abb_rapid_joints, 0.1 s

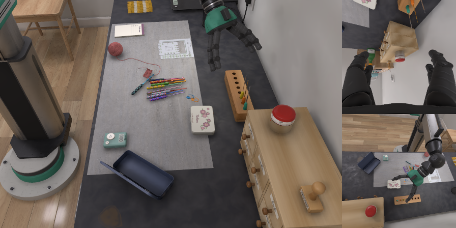R joints -81 223 232 -39 -62 -24, 344 1016 271, 62 37 -69, -45 89 8, 126, tips 18 -74 147, 18 74 147, -18 74 147, -18 -74 147. Torso joints 862. Camera 1056 800 801, -68 2 -73, 5 100 -3
MoveAbsJ [-81.3,223.3,231.6,-38.7,-62.5,-23.8], vmax, fine, tool0;
g_MoveTo 126.1;
Set_thumb [18.4,-73.8,146.7];
Set_index [18.4,73.7,146.7];
Set_middle [-18.4,73.7,146.7];
Set_ring [-18.4,-73.7,146.7];
Set_torso [861.7];

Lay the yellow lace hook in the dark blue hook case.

MoveAbsJ [-84.2,230.3,238.5,-38.3,-65.0,-24.0], vmax, fine, tool0;
